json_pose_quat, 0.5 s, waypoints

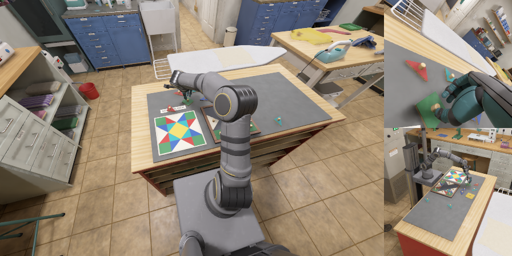R 599 19 55, 2 -1 -100, 80 -60 3, 21, tips 13 23 104, 18 56 105, 3 56 106. Base. Head -14 54. Camera 10 141 574, 56 -14 -81, -25 -97 0
{"arm": {"position": [0.599, 0.019, 0.055], "rotation": [0.011, 0.894, 0.448, 0.007], "gripper": 0.021, "thumb": [0.013, 0.023, 0.104], "index": [0.018, 0.056, 0.105], "middle": [0.003, 0.056, 0.106]}, "base": [0.000, 0.000, 0.000], "head": [-0.250, 0.951]}

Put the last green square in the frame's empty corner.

{"arm": {"position": [0.599, 0.019, 0.034], "gripper": 0.020, "thumb": [0.013, 0.024, 0.104], "index": [0.017, 0.056, 0.105], "middle": [0.003, 0.054, 0.105]}}
